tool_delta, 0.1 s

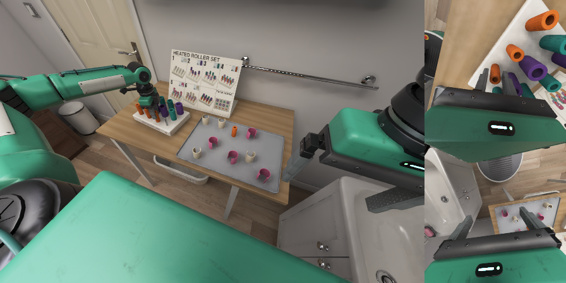R 179 211 82, -1 100 1, -92 -1 38, 110. L -290 471 565, 0 100 0, 4 0 100, 31. Camera 559, 0 77 63, 100 0 0

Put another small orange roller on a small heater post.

R500500500 L500500501500500500503
